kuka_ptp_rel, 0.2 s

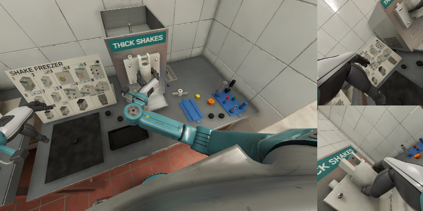R joints 31 2 -51 90 -71 -90 168, 573 -119 984, 100 -1 2, -1 -100 0, 34, tips 15 22 124, 24 71 125, 6 71 125. L joints 35 81 -44 140 24 -53 65, 448 279 968, 31 -5 -95, -94 16 -31, 96, tips 15 12 123, 21 -106 124, 4 -106 125. Torso joints 299. Base. Camera 139 -25 1343, 53 -20 -82, -35 -94 0

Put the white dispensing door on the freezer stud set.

R: PTP_REL {A1 0.01, A2 -0.02, A3 0.01, A4 -0.05, A5 0.00, A6 0.01, A7 0.01}
R: GRIP(21.1)
R: SET_thumb({thumb_x -5.0, thumb_y -26.1, thumb_z 7.0})
R: SET_index({index_x 1.0, index_y 14.0, index_z 3.0})
R: SET_middle({middle_x 0.0, middle_y 12.0, middle_z 4.0})
